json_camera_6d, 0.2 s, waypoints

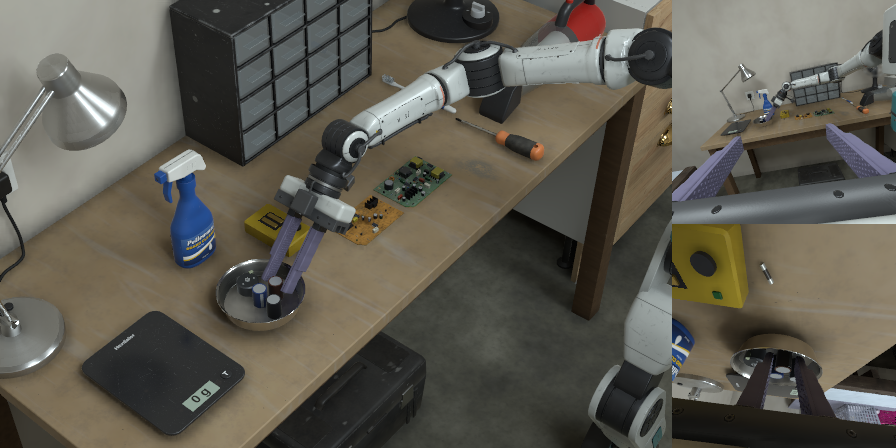R -95 94 1882, -43 90 11, 77 42 -48, 33. L 546 152 1500, -78 -31 54, 62 -49 62, 128. Camera 1381, -1 -74 -67
{"right": {"position": [-0.095, 0.094, 1.882], "rotation": [0.479, 0.124, 0.869, 0.766, 0.424, -0.483], "gripper": 0.033}, "left": {"position": [0.546, 0.152, 1.500], "rotation": [-0.075, -0.818, -0.571, 0.618, -0.487, 0.617], "gripper": 0.128}}

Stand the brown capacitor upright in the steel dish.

{"right": {"position": [-0.096, 0.081, 1.871], "rotation": [0.477, 0.114, 0.872, 0.770, 0.424, -0.477], "gripper": 0.033}, "left": {"position": [0.546, 0.152, 1.500], "rotation": [-0.075, -0.818, -0.571, 0.618, -0.487, 0.617], "gripper": 0.128}}
